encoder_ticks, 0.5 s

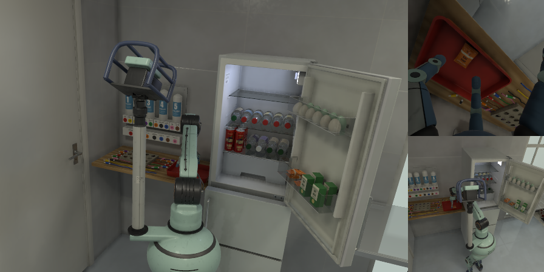R joints 0 43 68 -3 59 -80, 648 -13 130, 10 -4 -99, 16 99 -2, 110, tips 0 -69 147, 97 56 127, -7 4 147. Torso joints 317. Base. Camera -1221 38 925, 95 -7 -31, -5 -100 7
2051,2536,2817,2019,2722,1136,110,0,-69,147,97,56,127,-7,4,147,317,0,0,2048

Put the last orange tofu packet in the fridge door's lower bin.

2052,2568,2781,2021,2731,1146,111,0,-69,147,98,56,126,-7,4,147,317,0,0,2048
